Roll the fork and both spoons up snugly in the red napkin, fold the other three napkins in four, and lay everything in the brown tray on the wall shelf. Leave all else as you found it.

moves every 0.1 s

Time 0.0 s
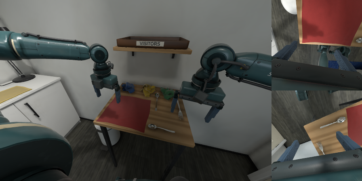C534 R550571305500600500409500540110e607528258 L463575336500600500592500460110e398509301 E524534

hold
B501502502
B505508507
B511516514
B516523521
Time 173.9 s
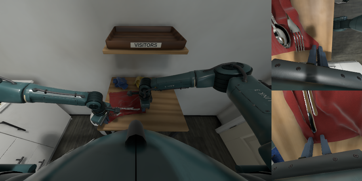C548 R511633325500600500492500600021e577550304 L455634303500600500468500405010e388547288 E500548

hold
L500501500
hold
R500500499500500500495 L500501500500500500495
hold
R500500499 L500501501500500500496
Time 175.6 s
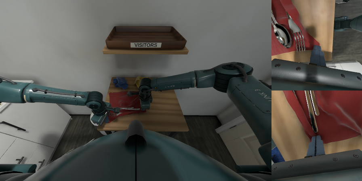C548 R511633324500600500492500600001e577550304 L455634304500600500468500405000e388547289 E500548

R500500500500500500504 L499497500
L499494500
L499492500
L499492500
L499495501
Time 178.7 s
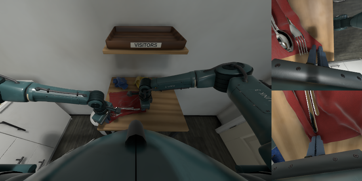C548 R511633324500600500492500600001e577550304 L457634305501600500460500408007e389547290 E500548

L500501501500500501497e503498503
Re498497501 L500501501e502500502
L500501500499500500507
hold
hold
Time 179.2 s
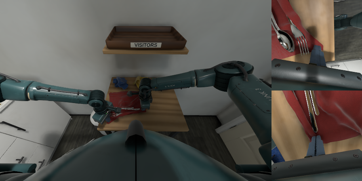C548 R511633324500600500492500600001e577549304 L457634305500600500460500408000e390547290 E500548

L500501500
hold
L500501500500500500497
hold
hold
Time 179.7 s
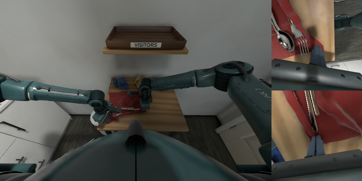C548 R511633324500600500492500600001e577549304 L457634305500600500460500408000e390547290 E500548

hold
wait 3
L499496498
L498491496500500500510
L498490496
L499493497500500500520
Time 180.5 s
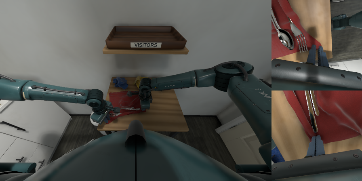C548 R511633324500600500492500600001e577549304 L456631304500600500460500408013e389545289 E500548

L499496498
L499497498500500500513
L499497498
L500498499
hold
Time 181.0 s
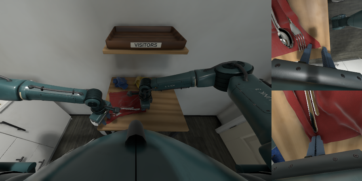C548 R511633324500600500492500600001e577549304 L456630303500600500460500408030e388544289 E500548

hold
L499501501500496500500
L499501501500490500500
L499502502500486500500
L499503502500485500497
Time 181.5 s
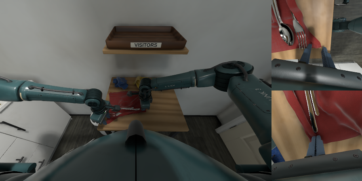C548 R511633324500600500492500600001e577549304 L455630304500600500474500404030e387545288 E500548

L498503502500485501500
L498503502500486501500
L499503502500488500500
L499503501500491500500
L499504501500495500500
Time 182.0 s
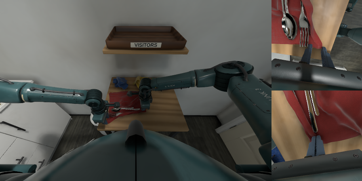C548 R511633324500600500492500600001e577549304 L455632304500600500495500400027e387547288 E500548

L500505501501498500500
L500505500501499500500
L500505500
L500504500500499500500
L501503500
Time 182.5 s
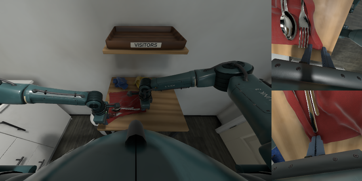C548 R511633324500600500492500600001e577549304 L455634304500600501497501400027e387549288 E500548

L500502500
hold
hold
L500502500500500500495
Le500498501
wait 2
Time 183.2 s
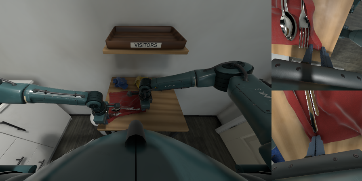C548 R511633324500600500492500600001e577549304 L455634305500600501497501400023e388548288 E500548

hold
L500502500500500500496
hold
hold
hold
L500502501500500500495
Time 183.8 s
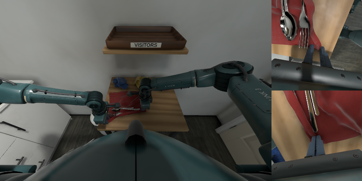C548 R511633324500600500492500600001e577549304 L455634305500600501497501400019e388548288 E500548

hold
hold
hold
L499502501500500500496
hold
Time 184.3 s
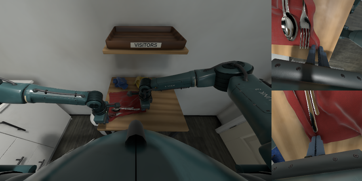C548 R511633324500600500492500600001e577549304 L455634305500600501497501400010e388548288 E500548

hold
hold
L499501501500500500497
hold
L499501501500500500504
hold
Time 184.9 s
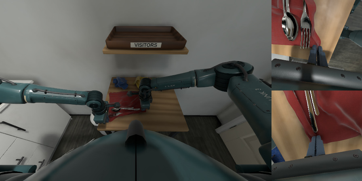C548 R511633324500600500492500600001e577549304 L455634305500600501497501400005e388548288 E500548

L500501500500500500497
hold
L500501501
L500501501500500500504
hold
L499501500500500500504
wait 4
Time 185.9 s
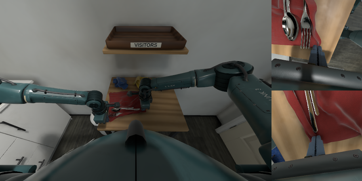C548 R511633324500600500492500600001e577549304 L455634305501600501497502400002e387548288 E500548

R500499500500501500500 L498499500
R500498500500502500500 L496497499499499501500
R500497499500503500500 L495495499
R500496498500503500500 L495494500499499500500
R500496498 L495495501
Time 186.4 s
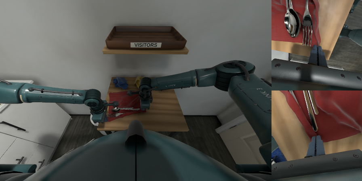C548 R511631323500600500496500600001e577548304 L453632305500600500499500400002e386547287 E500548

R500496498500501500500 L494496502
R501497497 L493497504
R501497496500501500500 L493497505
R501497497 L494498505
R501498497 L495499504
